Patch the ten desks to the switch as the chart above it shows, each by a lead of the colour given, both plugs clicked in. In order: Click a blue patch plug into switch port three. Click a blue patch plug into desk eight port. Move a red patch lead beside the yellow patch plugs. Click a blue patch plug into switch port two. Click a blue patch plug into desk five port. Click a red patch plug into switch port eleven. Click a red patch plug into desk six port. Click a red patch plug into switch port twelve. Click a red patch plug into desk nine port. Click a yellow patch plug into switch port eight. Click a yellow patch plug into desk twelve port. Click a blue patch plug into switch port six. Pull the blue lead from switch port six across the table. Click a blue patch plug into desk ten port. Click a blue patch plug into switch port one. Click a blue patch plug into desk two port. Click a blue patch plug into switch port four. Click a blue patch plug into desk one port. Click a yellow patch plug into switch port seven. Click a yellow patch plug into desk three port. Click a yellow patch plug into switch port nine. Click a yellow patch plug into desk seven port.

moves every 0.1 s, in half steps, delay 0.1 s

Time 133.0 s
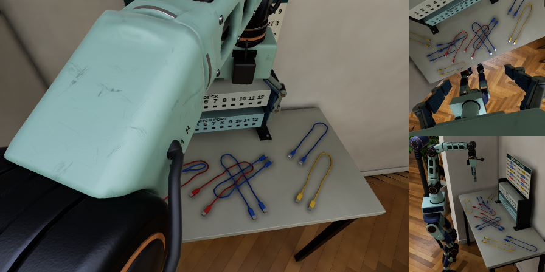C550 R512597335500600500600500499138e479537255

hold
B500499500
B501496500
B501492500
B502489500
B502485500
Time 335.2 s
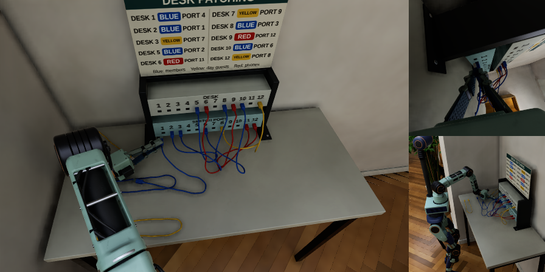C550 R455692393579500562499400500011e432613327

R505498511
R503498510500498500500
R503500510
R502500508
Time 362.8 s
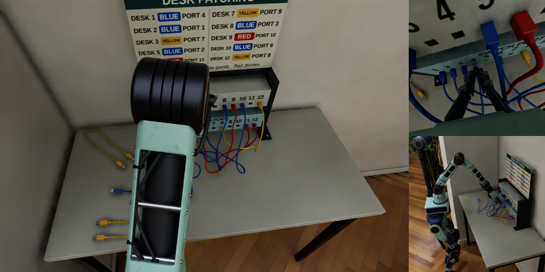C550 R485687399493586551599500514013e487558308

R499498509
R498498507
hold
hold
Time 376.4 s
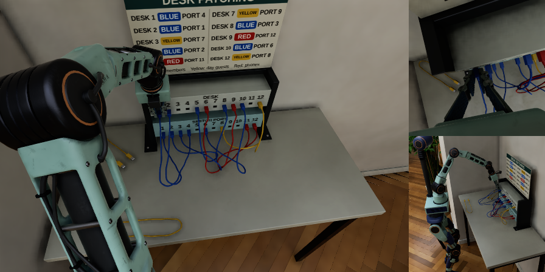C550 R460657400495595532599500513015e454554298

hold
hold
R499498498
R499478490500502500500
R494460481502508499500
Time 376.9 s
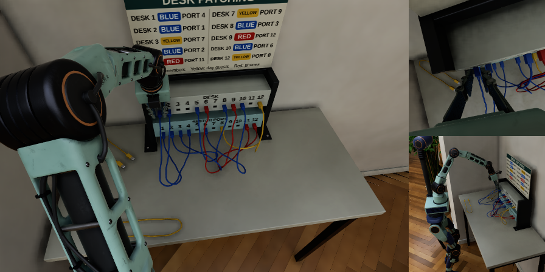C550 R459656399495595532599500513024e454553297

R484466476502520499500
R476482476500530500503
R471500482500536500500
R470510484500538500500
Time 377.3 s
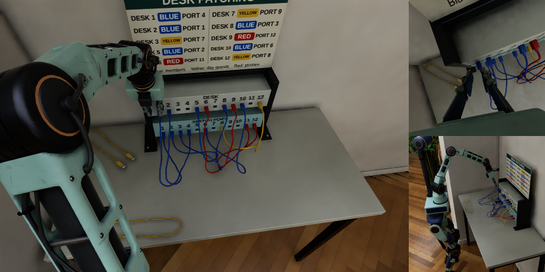C550 R456650395500594533600500500025e451550291

R469516487499538498500e443520490
R469520489499538498500e439524494
R470522490502538499500e444526496
R472522492502538499500e447530497
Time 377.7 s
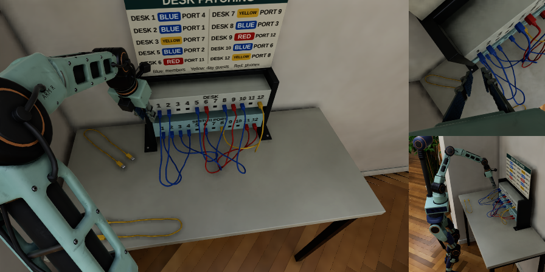C550 R450653392510594532596500471027e440554288

R472524492502536499500e448534499
R472526492500536500500
R474524491500538500500
R475524493502538499500
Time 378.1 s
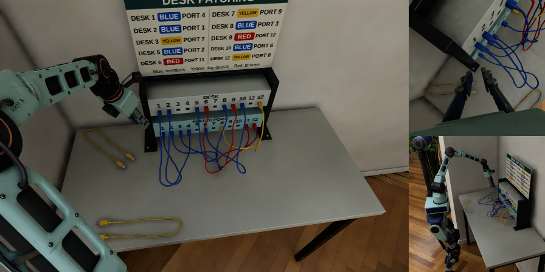C550 R444658390519594529583500445027e428561288

R473524494502538499500
R472524492499538498500
R472524492499536498500
R475524493502536499500
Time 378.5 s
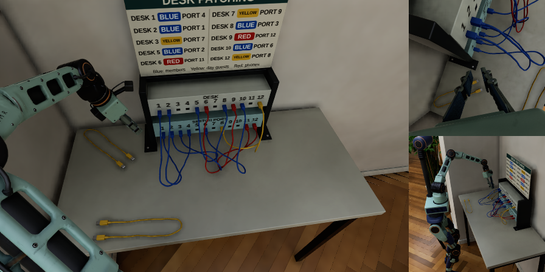C550 R437664388529593521561499421027e417573290

R475524493502538499500
R475524493500538500500
R475524495500536500500
R475524493499536498500
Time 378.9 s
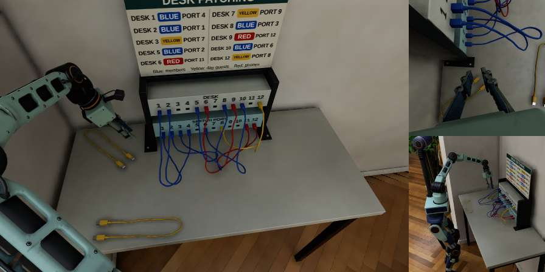C550 R432669386534593514539500408027e412580292

R475524493499536498500
R475524493500538500500
R475524495500538500500
R475524495500536500500
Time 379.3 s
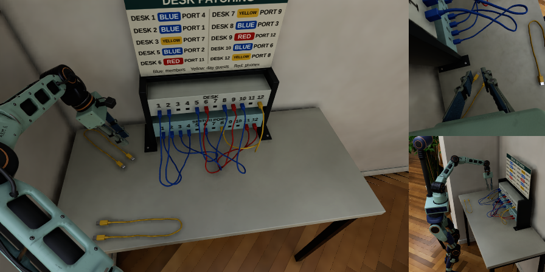C550 R426674385538593503507500400027e410592299

R477524494500536500500
R477526494500538500500
R479526494499538498500
R479526494500536500500
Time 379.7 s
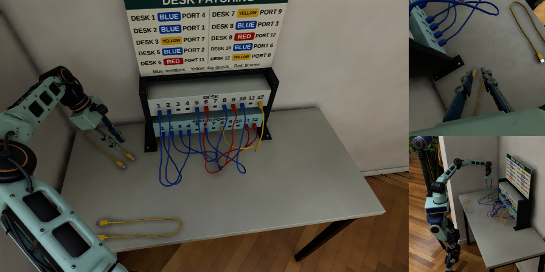C550 R421679384538592493483500402027e411598304

R480528496500536500500
R482528495500536500500
R484530496498536501500
R487530498498532501500
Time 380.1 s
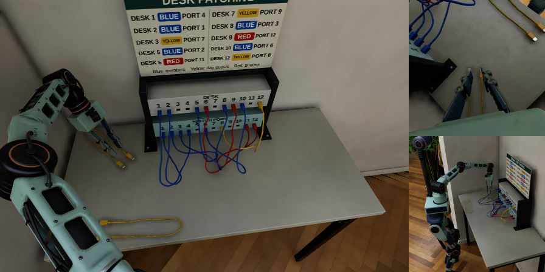C550 R417685382536592483456500410027e414607310

R491534499500522500500
R493534498500512500500
R495520497
hold
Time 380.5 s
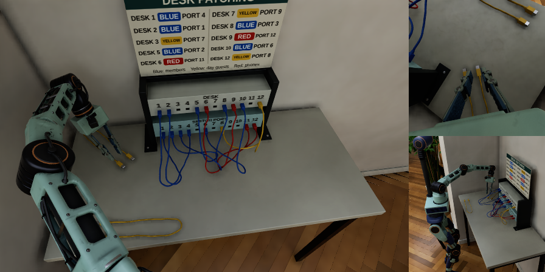C550 R414693382532592476440500420027e417614316

hold
hold
hold
R501522502500502500500e499522502
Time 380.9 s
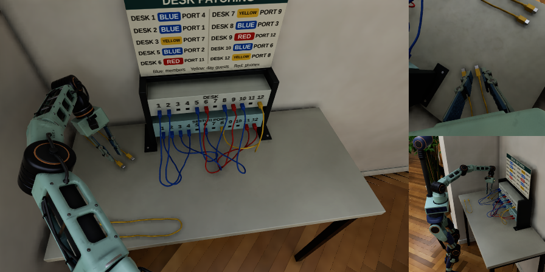C550 R414693382532592476440500420027e417614316

R501544502500504500500e502532506
R500552500500504500500
R500542500
R500532500500502500500
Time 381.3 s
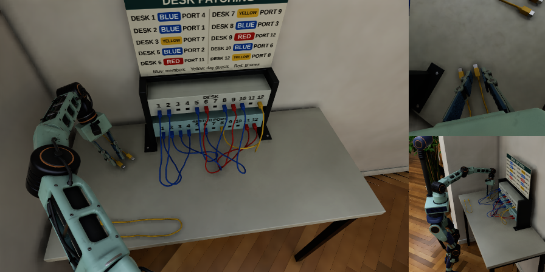C550 R414703382532592475438500421027e418620317

R501522502
R500512500
R500508500501500502497
R500508500500500500490
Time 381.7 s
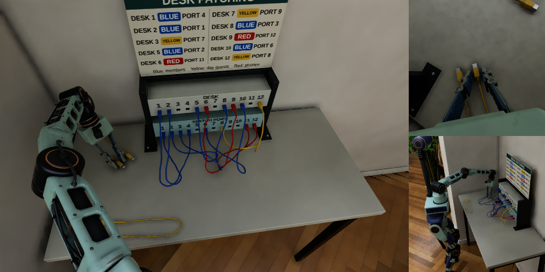C550 R414705382531592475438500422027e418621318

R500508500500500500490
R499506498500500500481
hold
R500506500
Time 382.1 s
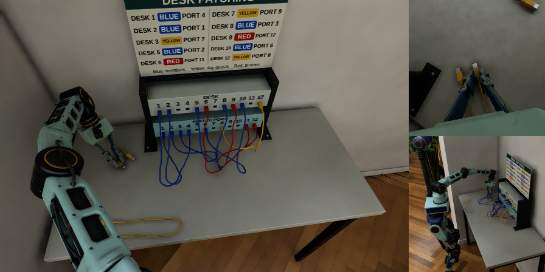C550 R414705382531592475437500422014e418621318

hold
hold
hold
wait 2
R501476496500498500500
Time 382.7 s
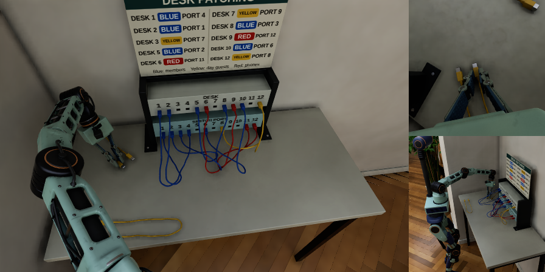C550 R414705382531592475437500422013e418621318

R502448487501496502500
R503436461503492503500
R506444438504486505500
R511458419504482505500e442416394
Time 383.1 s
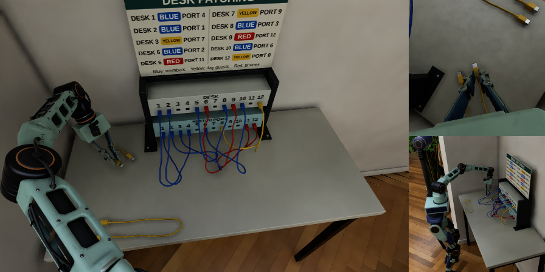C550 R415694374529593479443499418013e409605305

R517472405504480507500
R530480399504476507500
R548482404504472507500
R568486416505470509500
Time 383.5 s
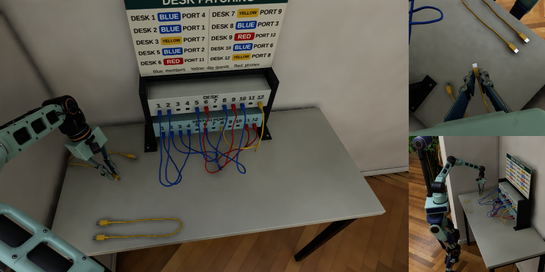C550 R422689353525596488458500409013e403586281

R583486430503470510500e525420440
R594488446502472508500
R602490456500472508500
R605490466500472508500
